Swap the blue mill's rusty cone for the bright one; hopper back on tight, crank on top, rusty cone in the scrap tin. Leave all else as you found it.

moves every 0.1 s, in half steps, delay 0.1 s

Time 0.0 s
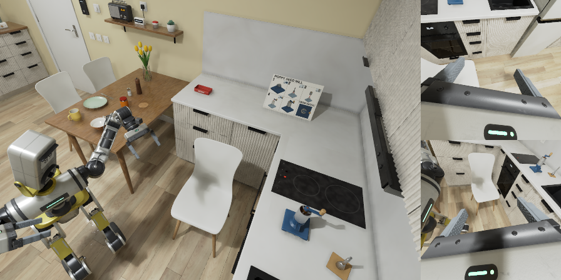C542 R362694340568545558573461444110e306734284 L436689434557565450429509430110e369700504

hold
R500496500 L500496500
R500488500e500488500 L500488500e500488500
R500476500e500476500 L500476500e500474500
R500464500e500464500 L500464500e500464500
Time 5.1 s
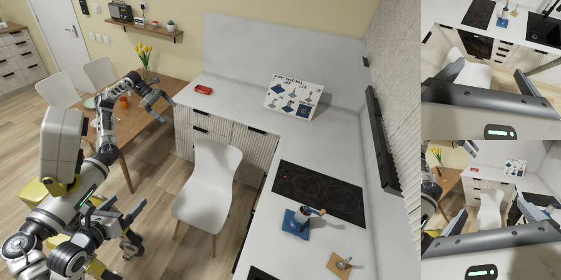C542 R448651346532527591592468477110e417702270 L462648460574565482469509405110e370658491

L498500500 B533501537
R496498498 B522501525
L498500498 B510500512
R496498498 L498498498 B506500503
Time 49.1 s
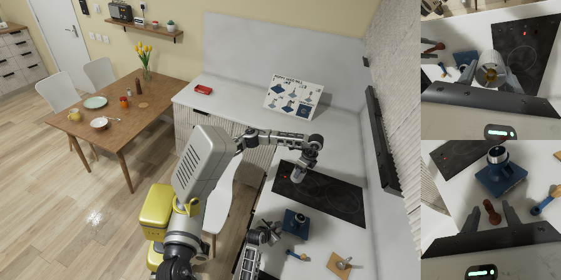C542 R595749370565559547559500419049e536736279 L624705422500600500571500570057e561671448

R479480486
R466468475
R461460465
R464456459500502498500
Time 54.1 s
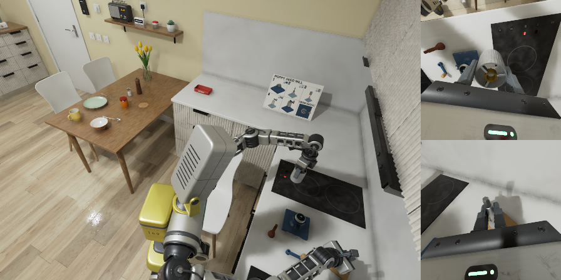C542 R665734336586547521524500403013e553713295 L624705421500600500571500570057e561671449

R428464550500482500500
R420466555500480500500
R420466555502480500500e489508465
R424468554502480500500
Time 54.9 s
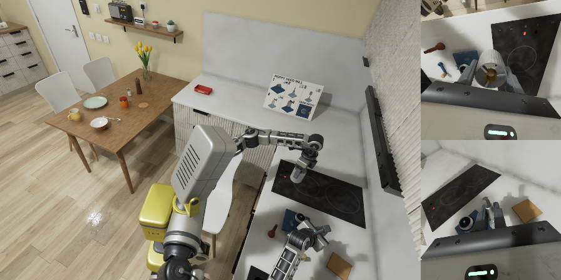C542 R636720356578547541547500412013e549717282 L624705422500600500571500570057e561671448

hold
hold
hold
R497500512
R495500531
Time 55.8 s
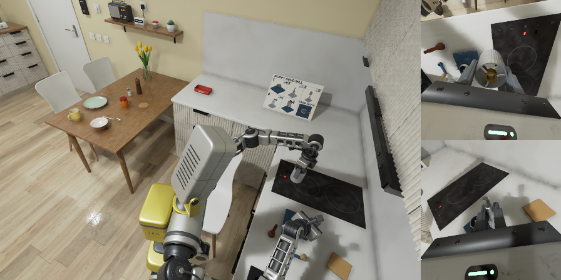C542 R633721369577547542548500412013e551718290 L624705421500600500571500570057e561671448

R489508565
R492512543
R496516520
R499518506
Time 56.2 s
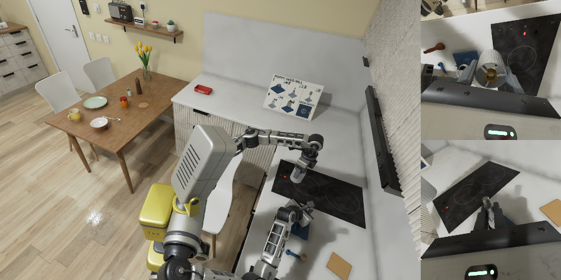C542 R631723383577547542548500412013e552718302 L624705422500600500571500570057e561671448

R500520500
R500520500
R500520500
R500520500
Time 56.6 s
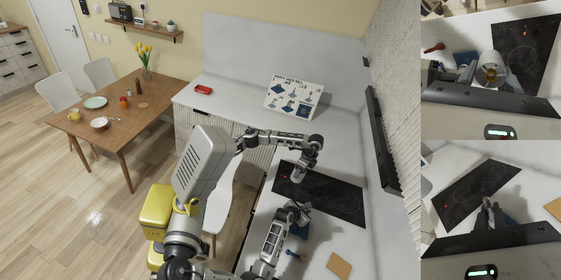C542 R631727384577547542548500412013e551720302 L624705421500600500571500570057e561671448

R500516500
R500510500
hold
hold
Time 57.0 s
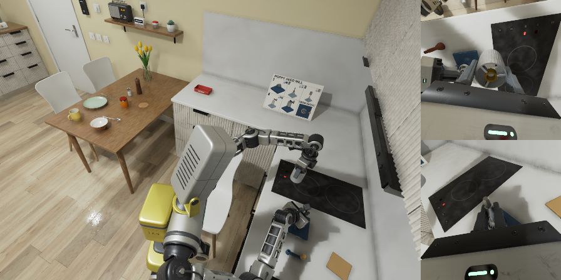C542 R631730384577547542548500412013e550722302 L624705421500600500571500570057e561671448

R500504500500500500536
hold
hold
hold
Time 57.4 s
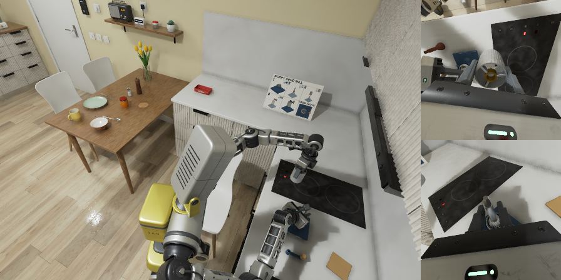C542 R631731384578547542548500412043e550722302 L624705421500600500571500570057e561671448

R498498500
R492494497
R483488489
R468480481
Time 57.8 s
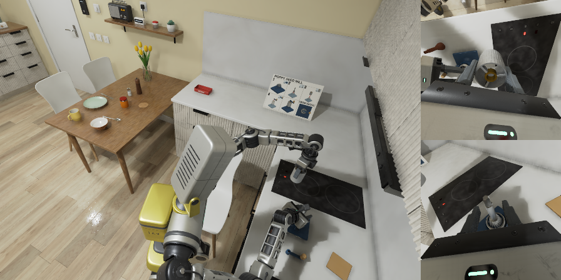C542 R631730384578547543548500412049e550722302 L624705422500600500571500570057e561671448

R453474472 L500498498
R448474456500502504500 L501498488500502500500
R451480440499504506503 L502498474500504500500
R461496419497508510500 L504498452500506500500
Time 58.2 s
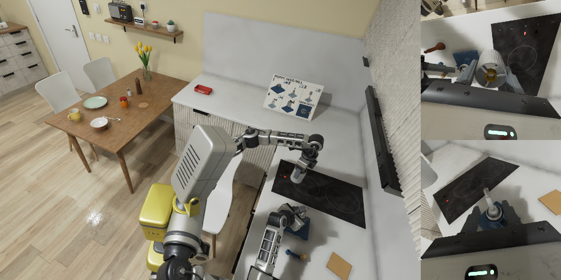C542 R622725377577547542548501412049e548724294 L624705421500600500572500570057e561671448

R470510404495512516500 L505500435500508500500
R477518398494512519500e480494429 L506500425500510500500
R481522395494512519500 L507498421500510500500
R483526397496514518500 L507498421500510500500
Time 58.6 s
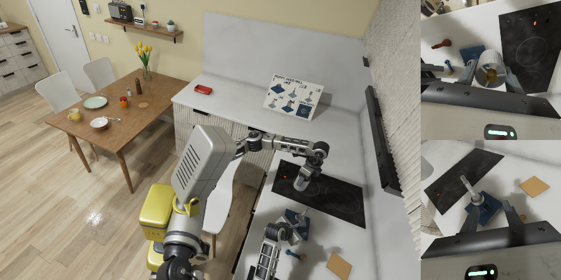C542 R614726358575556535541502409052e544725279 L625705408500600500576500565057e564670440

R482534407496512518503 L507500421500510498500
R486548433495508512500 L506500423500510498500
R493560458497506508500 L506500429500508500500
R497554482 L506498447500506500500
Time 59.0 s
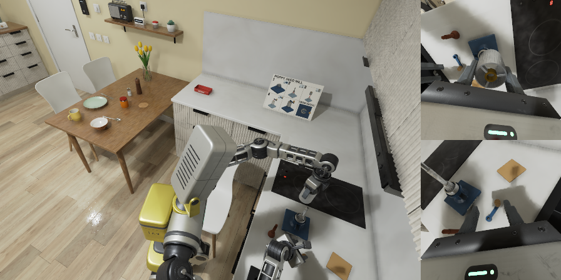C542 R611734339570566527533503406055e538725267 L627705390500600500580500559057e568669428

R500540494 L503498468500504500500
R500522500 L501498486
hold
hold
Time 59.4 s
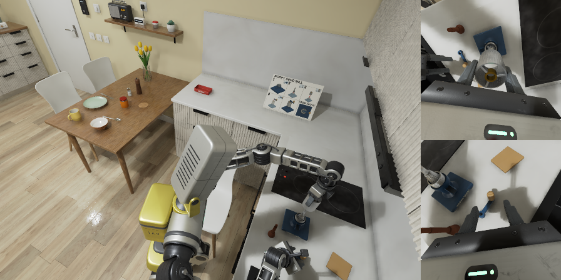C542 R610743336569567526531504405055e534729265 L628705382500600500582500557057e569669420

hold
L500516500
L500536500
L500552502500498500500
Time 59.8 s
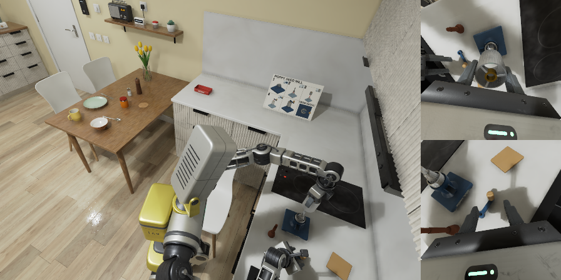C542 R610743336569567525531503405055e534729265 L628708382500600500582500557057e569670420

L500558502500496500500
L498556500
L498548500500498500500
L500536500
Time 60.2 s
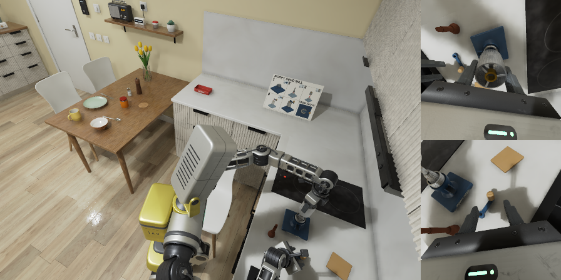C542 R610743336569567525531503405055e534729265 L628720382500600500581500559057e570676424

L500526500
L500518500
L500514500
L500514500500504500500
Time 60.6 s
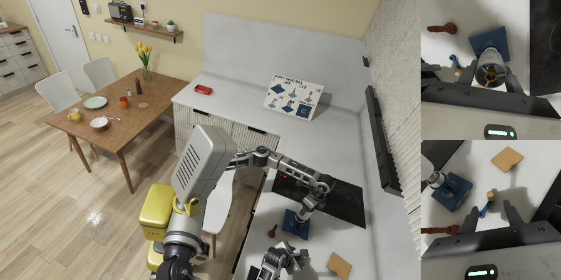C542 R610743336569567525531503405055e534729265 L628726382500600500581500559057e571679425

L500516500500508500500
L500516500500516500500
L500514500500526500500
L500510500500532500500
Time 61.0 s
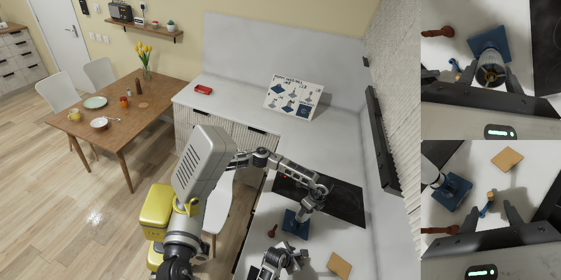C542 R610743336569567525531503405055e534729265 L628730382500600500586500551057e571681426

L500508500500534500500
L500506500500536500500
L500506500500536500500
L500506500500536500500
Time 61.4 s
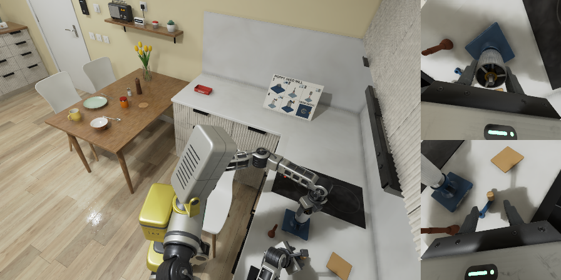C542 R610743336569567525531503405055e534729265 L628731382500600500596500526057e571682426

L500506500500540500500
L500502500498564500500
L500502500500590500500
L500502500500602500500
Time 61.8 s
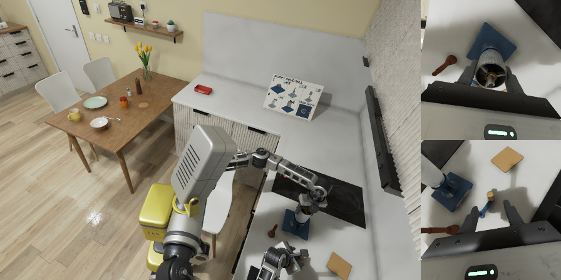C542 R610743336569567525531503405055e534729265 L628732382500600500599500485057e571683426

L500502500500604500500
L500502500500604500500
L500502500500604500500
L500502500500604500500
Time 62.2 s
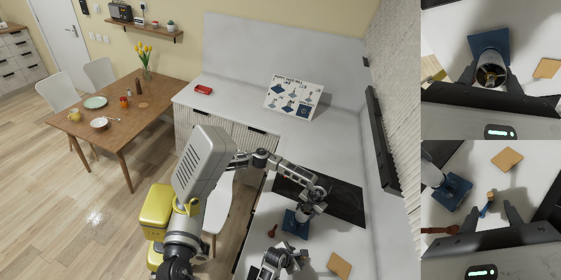C542 R610743336569567525531503405055e534729265 L628732382500600500559500419057e571683426

L500502500500604500500
L500502500500604500500
L500502500500604500500
L500502500500604500500
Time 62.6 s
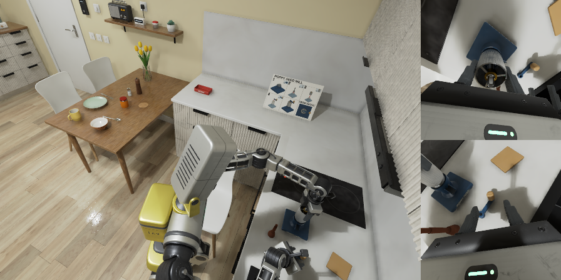C542 R610743336569567525531503405055e534729265 L628732382500600500484500401057e571683426

L500502500500604500500
L500502500500604500500
L500502500500604500500
L500502500500604500500
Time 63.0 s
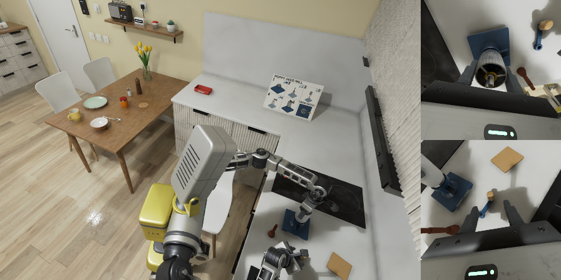C542 R610743336569567525531503405055e534729265 L628733382500600500419500442057e571684426

L500502500500604500500
L500502500500604500500
L500502500500604500500
L500502500500604500500
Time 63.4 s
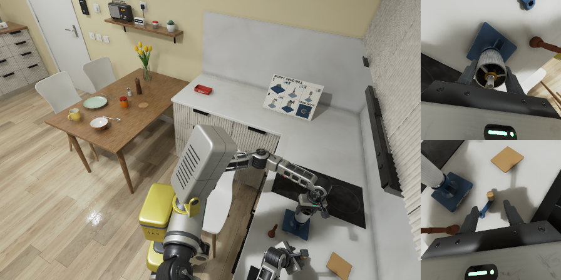C542 R610743336569567525531503405055e534729265 L628733382500600500401500517057e571684426

L500502500500604500500
L500502500500604500500
L500500500500604500500
L500500500500604500500
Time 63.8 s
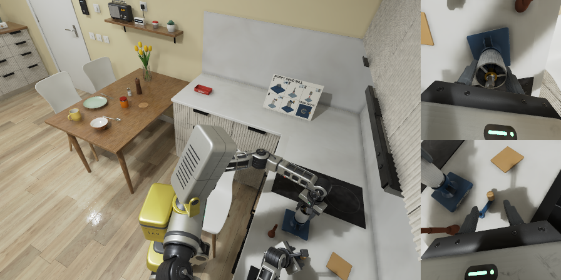C542 R610743336569567525531503405055e534729265 L628733382500600500442500582057e571684426

L500500500500604500500
L500500500500604500500
L500500500500598500500
L500500500500560500500
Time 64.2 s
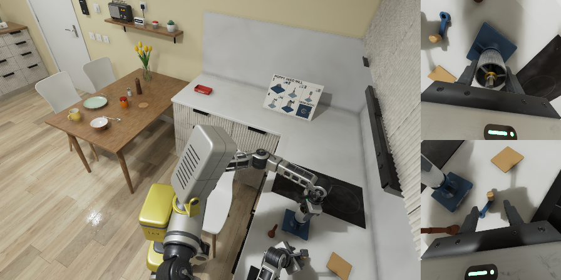C542 R610743336569567525531503405055e534729265 L628733382500600500517500599057e571684426

L500500500500522500500
hold
hold
L500502500500498500512
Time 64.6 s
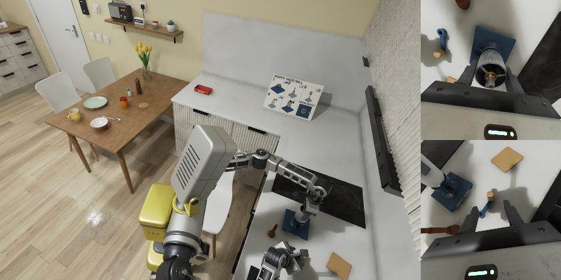C542 R610743336569567525531503405055e534729265 L628733382500600500535500594057e571685426

hold
L500502500500500500500
hold
L500498500500492500500
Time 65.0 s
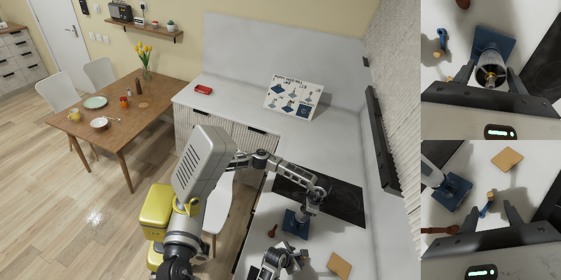C542 R610743336569567525531503405055e534729265 L628733382500600500534500594069e571685426

L500498500500454500500
L500500500500414500500
L500500500500396500500
L500500500500394500500
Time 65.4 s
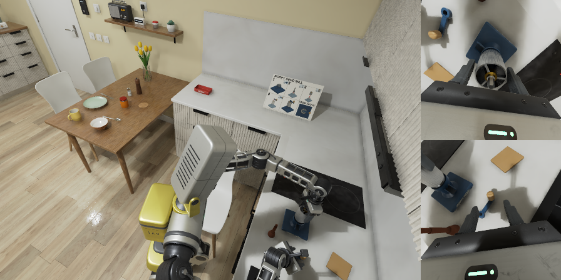C542 R610743336569567525531503405055e534729265 L628733382500600500491500600069e571685426

L500500500500394500500
L500500500500392500500
L500500500500392500500e498490502
L500500500500392500500
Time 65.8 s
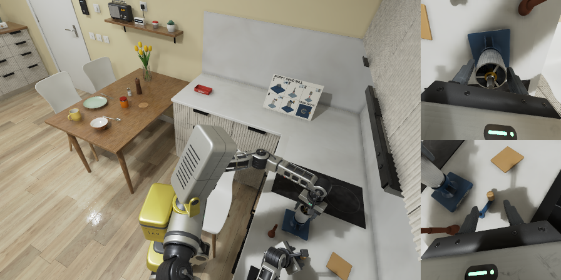C542 R610743336569567525531503405055e534729265 L628733382500600500421500562069e571685426

L500500500500392500500
L500500500500392500500
L500500500500392500500
L500500500502394500500
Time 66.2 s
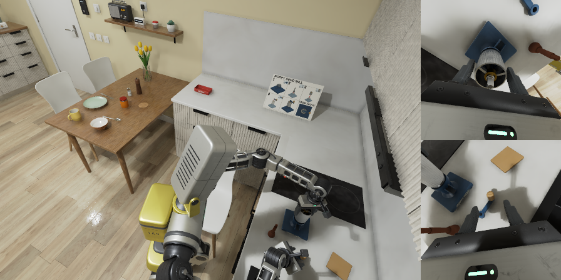C542 R610743336569567525531503405055e534729265 L628733382500600500401500485069e571683426

L500500500502394500500
L502500500500392500500
L502500500500392498500
L500500500500392500500
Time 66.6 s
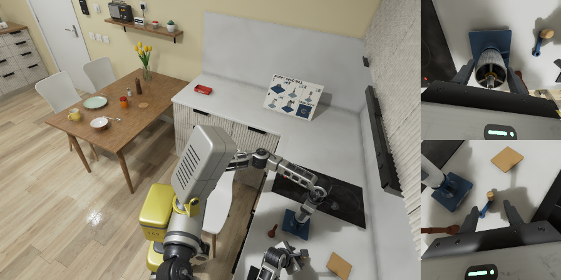C542 R610743336569567525531503405055e534729265 L628733382500600500443500418069e571683426

L498500500500392500500
L500500500500392500500
L500500500500394500500
L500500500500394500500
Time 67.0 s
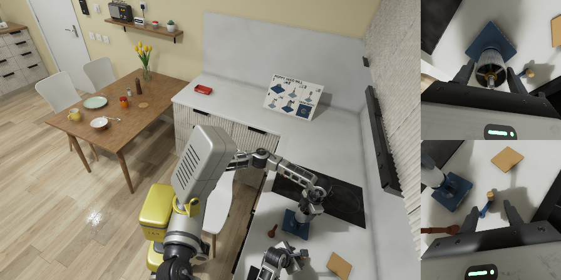C542 R610743336569567525531503405055e534729265 L628733382500600500521500402069e571683426

L500500500500392500500
L500500500500392500500
L500500500500392500500
L500500500500392500500
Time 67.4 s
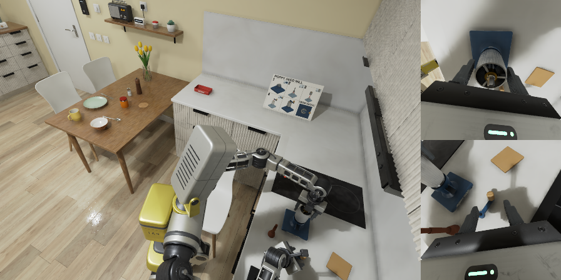C542 R610743336569567525531503405055e534729265 L628733382500600500586500448069e571683426

L500500500500392500500
L500500500500400500500
L500500500500438500500
hold
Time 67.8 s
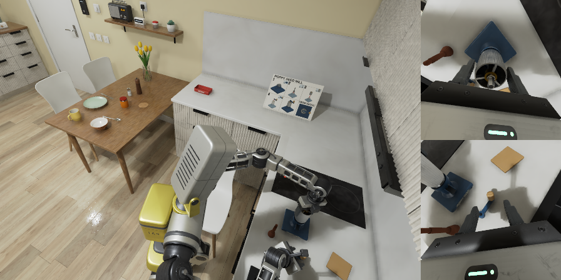C542 R610743336569567525531503405055e534729265 L628733382500600500598500521069e571683426

hold
L498500500500500500460
L498500500500500500460
L500500500500500500460
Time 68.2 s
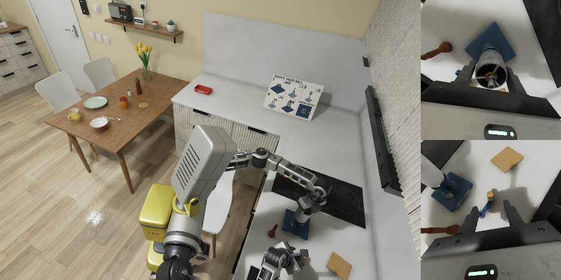C542 R610743336569567525531503405055e534729265 L628733382501600500597499525057e571683426

L500500500500500502490
L500500500500508502490
L500500500500546500490
L500500500500588500500
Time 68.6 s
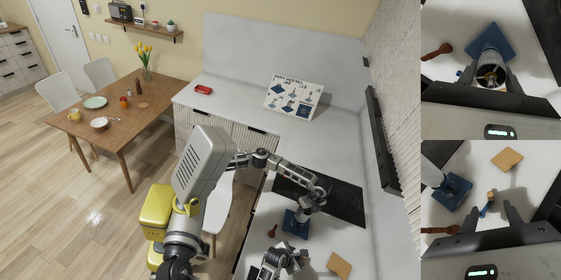C542 R610743336569567525531503405055e534729265 L628733382500600500597500522057e571683426

L500500500500606500500
L500500500500608500500
L500500500500608500500
L500500500500608500500
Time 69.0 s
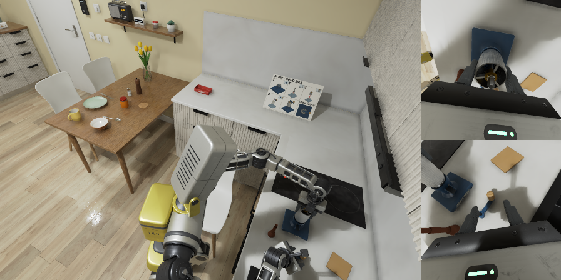C542 R610743336569567525531503405055e534729265 L628733382500600500582500443057e571683426

L500500500500610500500
L500500500500610500500
L500500500500608500500
L500500500500608500500
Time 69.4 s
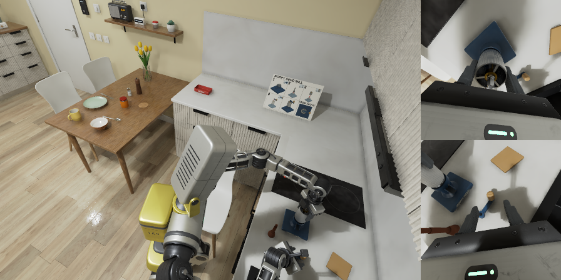C542 R610743336569567525531503405055e534729265 L628733382500600500514500401057e571684426

L500500500500608500500
L500500500500610500500
L500500500500610500500
L500500500500608500500
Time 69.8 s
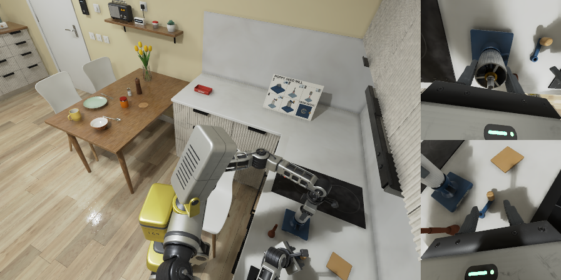C542 R610743336569567525531503405055e534729265 L628733382500600500436500423057e571684426

L500500500500608500500
L500500500500610500500
L500500500500610500500
L500500500500608500500
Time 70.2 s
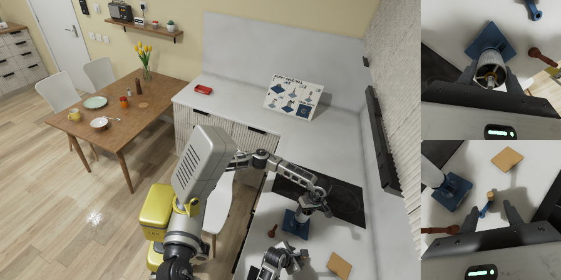C542 R610743336569567525531503405055e534729265 L628733382500600500400500495057e571684426

L500500500500608500500
L500500500500608500500
L500500500500610500500
L500500500500610500500
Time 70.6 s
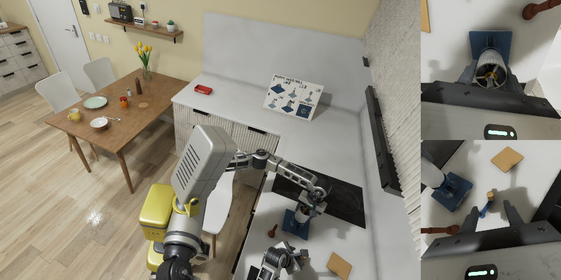C542 R610743336569567525531503405055e534729265 L628734382500600500428500569057e571685426

L500500500500608500500
L500500500500608500500
L500500500500610500500
L500500500500602500500
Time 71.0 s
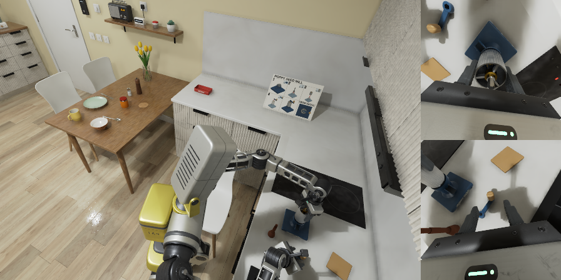C542 R610743336569567525531503405055e534729265 L628734382500600500502500600057e571685426

L500500500500562500500
L500500500500522500500
hold
hold
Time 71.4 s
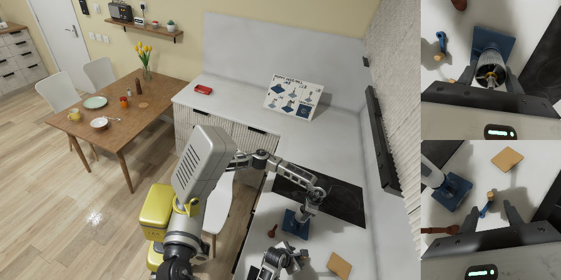C542 R610743336569567525531503405055e534729265 L628734382500600500540500592057e571685426

L500500500500500500512
hold
hold
hold
L500500500500492500500
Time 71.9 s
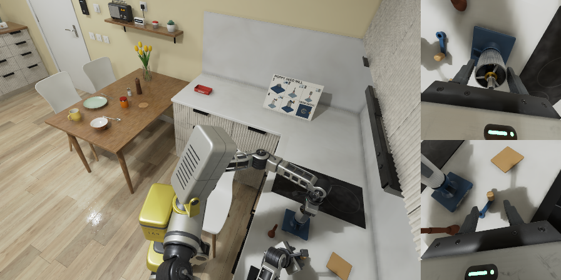C542 R610743336569567525531503405055e534729265 L628734382500600500540500592069e571685426

L500500500500454500500
L500500500500414500500
L500500500500396500500
L500500500500392500500
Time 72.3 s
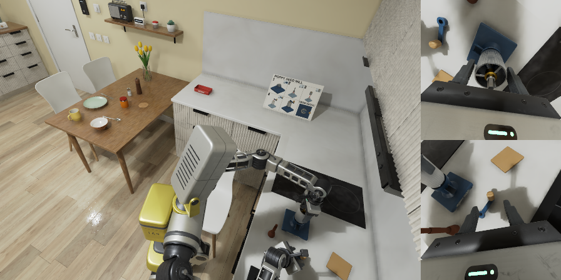C542 R610743336569567525531503405055e534729265 L628734382500600500507500600069e571685426

L500500500500390500500e500492500
L500500500500390500500
L500500500500392498500
L500502500500392500500
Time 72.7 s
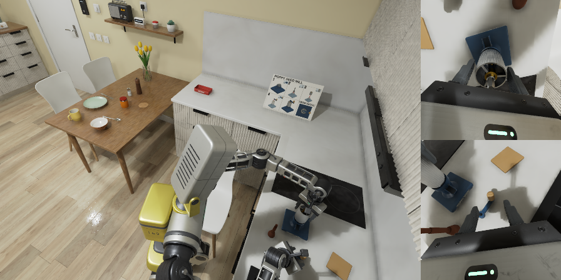C542 R610743336569567526531503405055e534729265 L628733382500600500432500573069e571684426

L500500500500392500500
L500500498500392500500
L500500500500390498500
L500500500500390498500
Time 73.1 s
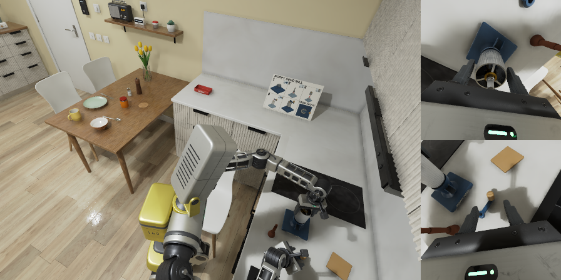C542 R610743336569567525531503405055e534729265 L628734382500600500400500500069e571684426

L500500500500392500500
L500500500500392500500
L500500500500392500500
L500500500500392500500
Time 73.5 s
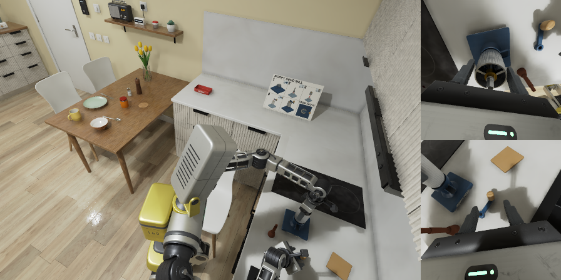C542 R610743336569567525531503405055e534729265 L628734382500600500433500426069e571684426

L500500500500392500500
L500500500500392500500
L500500500500390500500
L500500500500390500500
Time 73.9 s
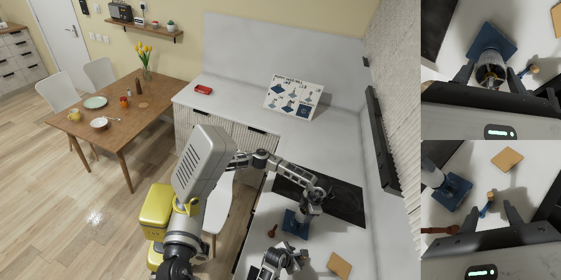C542 R610743336569567525531503405055e534729265 L628734382500600500508500400069e571684426

L500500500500392500500
L500500500500392500500
L500500500500392500500
L500500500500392500500
